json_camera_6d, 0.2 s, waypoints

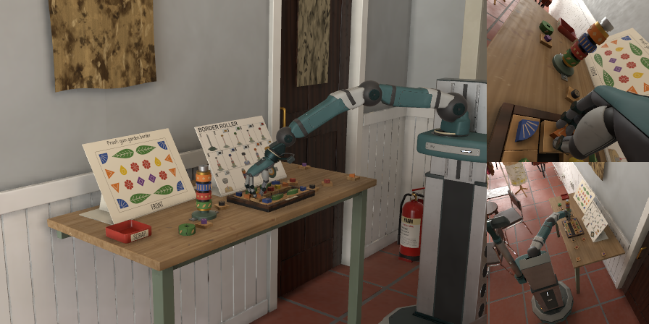R 52 116 2265, -1 95 30, -97 7 -25, 10, tips 15 32 125, 24 58 126, 6 56 126. Base. Camera 674, 0 -97 -23
{"arm": {"position": [0.052, 0.116, 2.265], "rotation": [0.259, 0.291, -0.921, -0.966, 0.069, -0.250], "gripper": 0.010, "thumb": [0.015, 0.032, 0.125], "index": [0.024, 0.058, 0.126], "middle": [0.006, 0.056, 0.126]}, "base": [0.000, 0.000, 0.000]}

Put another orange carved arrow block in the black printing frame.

{"arm": {"position": [0.052, 0.123, 2.264], "rotation": [0.262, 0.288, -0.921, -0.965, 0.068, -0.253], "gripper": 0.000, "thumb": [0.015, 0.038, 0.123], "index": [0.023, 0.053, 0.125], "middle": [0.006, 0.055, 0.125]}, "base": [0.000, 0.000, 0.001]}
